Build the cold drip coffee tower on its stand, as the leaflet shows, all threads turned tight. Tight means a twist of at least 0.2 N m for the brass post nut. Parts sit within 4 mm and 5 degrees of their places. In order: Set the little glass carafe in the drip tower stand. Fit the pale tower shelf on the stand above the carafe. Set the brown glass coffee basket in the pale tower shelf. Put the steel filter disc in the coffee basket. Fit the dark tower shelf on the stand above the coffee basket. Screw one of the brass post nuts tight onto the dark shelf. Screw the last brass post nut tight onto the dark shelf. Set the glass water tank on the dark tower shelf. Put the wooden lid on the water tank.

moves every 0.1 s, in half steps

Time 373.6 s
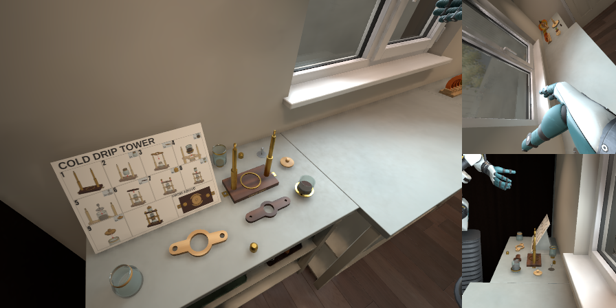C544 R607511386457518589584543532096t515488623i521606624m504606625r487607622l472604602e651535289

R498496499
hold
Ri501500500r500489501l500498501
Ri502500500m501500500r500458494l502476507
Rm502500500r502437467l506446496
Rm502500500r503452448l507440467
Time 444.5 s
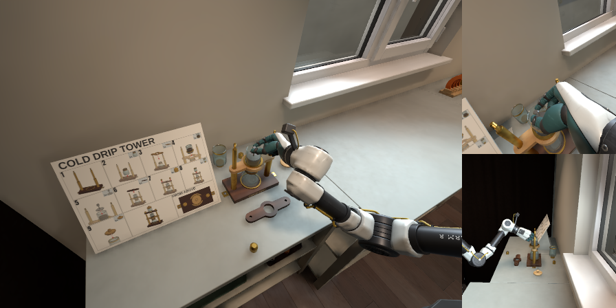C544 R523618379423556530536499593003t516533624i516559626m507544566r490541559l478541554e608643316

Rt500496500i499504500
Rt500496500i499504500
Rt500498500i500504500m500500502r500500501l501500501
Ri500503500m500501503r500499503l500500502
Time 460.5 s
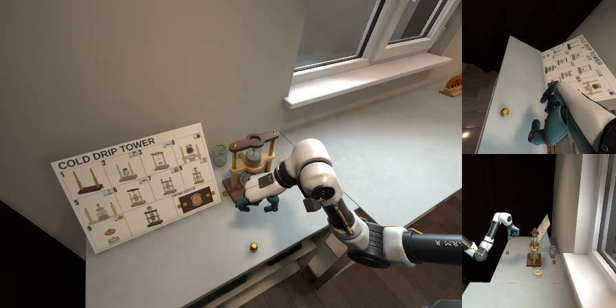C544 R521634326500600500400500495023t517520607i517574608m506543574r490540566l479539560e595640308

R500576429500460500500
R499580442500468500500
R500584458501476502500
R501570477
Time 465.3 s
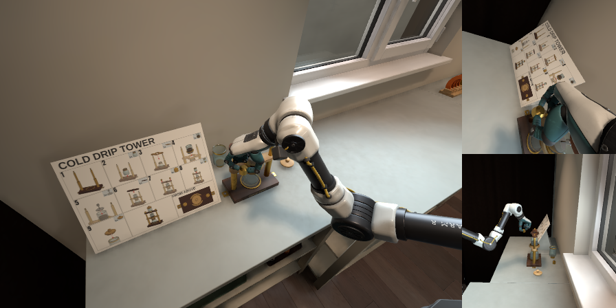C544 R511614350501600499403501526011t518529607i518564608m506545563r490543556l478542551e583622318

R479416583502538501500
R478426580502536499500
R480438575502534499500
R486464556502528499500
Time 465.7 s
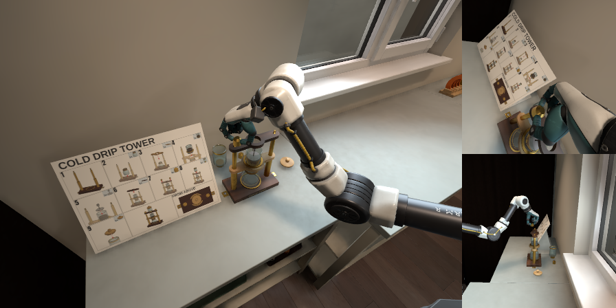C544 R507601366501600499412501548011t518529607i518564608m506545563r490543556l478542551e574606321

R491496534502518501500
R498514513
R501512502
hold
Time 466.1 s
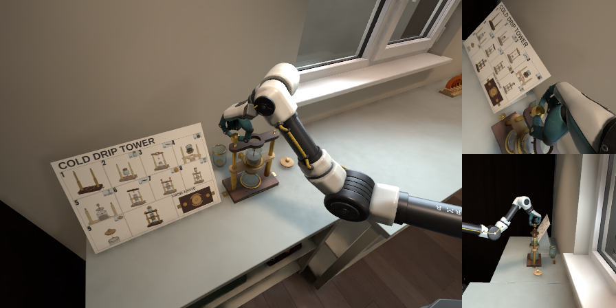C544 R505602371501600500416501555011t518529607i518564608m506545563r490543556l478542551e574604322

hold
hold
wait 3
R501498498
R501502498502500499500
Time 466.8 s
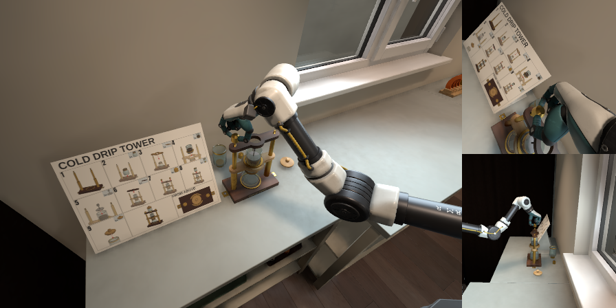C544 R505602371500600500416500554011t518529607i518564608m506545563r490543556l478542551e574604322

R499506498501500498500
R499508498
R499508498
R501508498
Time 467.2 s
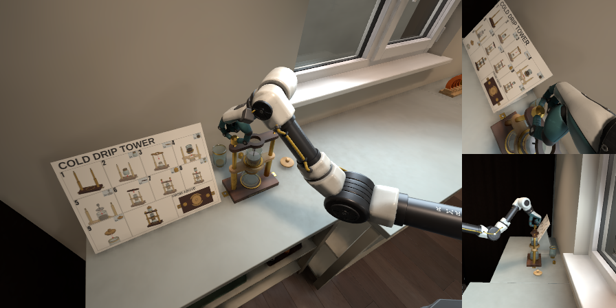C544 R505604371501600501416501554011t518529607i518564608m506545563r490543556l478542551e574605321

R503506497
R503506497
R501506498t499504498i502491495
R501506498
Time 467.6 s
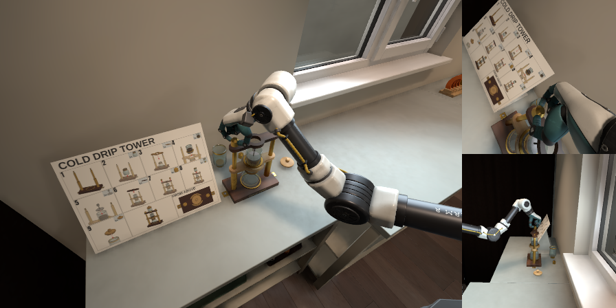C544 R505606371501600501416501554011t518529607i518564608m506545563r490543556l478542551e575607321

R501504498
hold
hold
Rt501504499i501497499m500500501r500500501l500500501
Rt500498500i500504500m500500502r500499502
